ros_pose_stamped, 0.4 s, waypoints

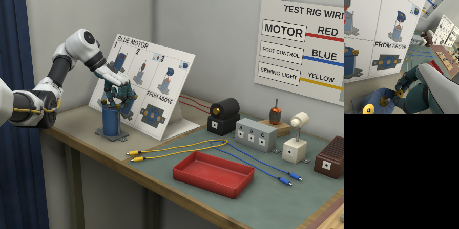R 628 -326 980, 0 0 -100, 3 -100 0, 12, tips 16 32 124, 24 58 126, 7 60 126, -10 41 62, -21 39 56. Base. Camera -661 -599 1477, 92 7 -38, 8 -100 2
pose: {position: {x: 0.6280, y: -0.3265, z: 0.9799}, orientation: {x: -1.000, y: -0.015, z: 0.001, w: 0.001}}
gripper: {position: 0.0119}
thumb: {thumb_x: 0.0164, thumb_y: 0.0319, thumb_z: 0.1245}
index: {index_x: 0.0242, index_y: 0.0576, index_z: 0.1255}
middle: {middle_x: 0.0065, middle_y: 0.0599, middle_z: 0.1256}
ring: {ring_x: -0.0096, ring_y: 0.0405, ring_z: 0.0623}
little: {little_x: -0.0205, little_y: 0.0393, little_z: 0.0561}
base: {forward: 0.0000, left: 0.0000, turn_left: 0.000}

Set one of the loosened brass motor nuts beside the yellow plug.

pose: {position: {x: 0.6273, y: -0.3265, z: 0.9800}, orientation: {x: -0.900, y: -0.437, z: 0.000, w: 0.003}}
gripper: {position: 0.0000}
thumb: {thumb_x: 0.0153, thumb_y: 0.0417, thumb_z: 0.1216}
index: {index_x: 0.0233, index_y: 0.0530, index_z: 0.1241}
middle: {middle_x: 0.0063, middle_y: 0.0546, middle_z: 0.1233}
ring: {ring_x: -0.0095, ring_y: 0.0403, ring_z: 0.0578}
little: {little_x: -0.0204, little_y: 0.0389, little_z: 0.0529}
